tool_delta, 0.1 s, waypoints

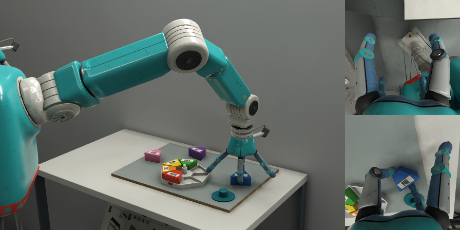R 178 586 1246, 1 99 11, -20 11 -97, 38, tips 0 -26 123, 88 0 116, 0 26 123, -91 0 113. L -530 340 1357, 0 100 0, 100 1 10, 126, tips 0 73 123, 73 0 123, 0 -73 123, -73 0 123. Base. Camera 621, -1 31 95, 100 3 0

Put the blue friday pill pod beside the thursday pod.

R500499489500500499485t500508497i500500500m500489497r505500504 L500500500500500501500 B500500501
